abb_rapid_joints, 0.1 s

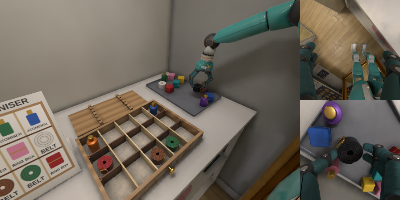R joints 83 127 -112 90 116 -58 -36, 190 -694 936, 8 0 -100, 99 9 8, 49, tips 0 -33 145, 12 33 147, -12 33 147. L joints 100 64 -78 98 -75 90 -35, 465 201 1060, 1 0 -100, 0 -100 0, 126, tips 0 75 145, 12 -74 147, -12 -74 147. Torso joints 488. Base. Camera 339 27 1323, 15 -80 -58, -98 -17 -2
T_ROB_R: MoveAbsJ [82.6,126.6,-112.4,90.0,116.2,-58.1,-36.2], vmax, fine, tool0;
T_ROB_R: g_MoveTo 48.7;
T_ROB_R: Set_thumb [0.0,-33.1,145.5];
T_ROB_R: Set_index [11.5,32.5,146.7];
T_ROB_R: Set_middle [-11.5,32.7,146.7];
T_ROB_L: MoveAbsJ [100.3,64.3,-78.5,98.0,-75.4,89.8,-34.9], vmax, fine, tool0;
T_ROB_L: g_MoveTo 126.1;
T_ROB_L: Set_thumb [0.0,75.1,145.4];
T_ROB_L: Set_index [11.5,-74.1,146.5];
T_ROB_L: Set_middle [-11.5,-74.1,146.5];
Set_torso [488.1];
Set_base [0.0,0.0,0.0];

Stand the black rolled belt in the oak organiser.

T_ROB_R: MoveAbsJ [81.6,125.2,-106.8,96.7,111.9,-59.2,-24.0], vmax, fine, tool0;
T_ROB_R: g_MoveTo 34.2;
T_ROB_R: Set_thumb [0.0,-23.5,143.6];
T_ROB_R: Set_index [11.5,25.0,145.6];
T_ROB_R: Set_middle [-11.5,25.2,145.6];
T_ROB_L: MoveAbsJ [100.1,64.2,-78.5,97.9,-75.4,89.7,-35.1], vmax, fine, tool0;
Set_base [-0.1,0.0,0.0];
